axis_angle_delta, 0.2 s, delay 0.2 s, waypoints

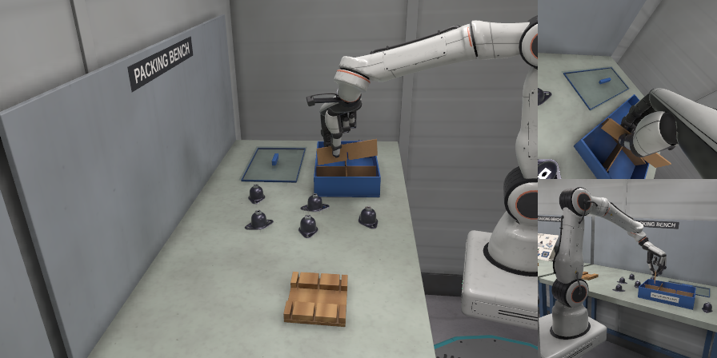R 574 -117 129, -3 -7 -100, 54 -84 4, 0, tips 21 57 176, 33 77 178, 8 75 178, -14 61 79, -31 60 72. Base. Camera 218 1177 655, 37 -83 -42, -92 -38 -6

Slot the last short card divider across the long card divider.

position: 2.9 -9.6 0.0; rotation: -0.17 0.01 -0.99 12.7; thumb: 0.1 1.6 -0.5; index: -0.1 -0.7 -0.2; middle: 0.0 -0.9 -0.4; ring: 0.0 0.0 0.0; little: 0.1 0.0 0.0
base: 0.0 0.0 0.0
